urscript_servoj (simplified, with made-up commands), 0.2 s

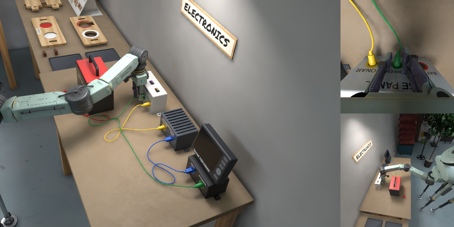R joints 28 100 -84 58 -86 98 -152, 888 20 58, 5 0 -100, -5 100 0, 26. Torso joints 591. Base. Camera 332 -1230 1146, 39 65 -66, 89 -44 10
servoj([0.4831, 1.7449, -1.4648, 1.0133, -1.5058, 1.7081, -2.6466])
rq_move(200)
set_torso([0.591])
set_base([0.000, 0.000, 0.0000])

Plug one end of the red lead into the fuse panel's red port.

servoj([0.4945, 1.7650, -1.4500, 1.0322, -1.4957, 1.7167, -2.6263])
set_base([0.000, 0.000, 0.0001])
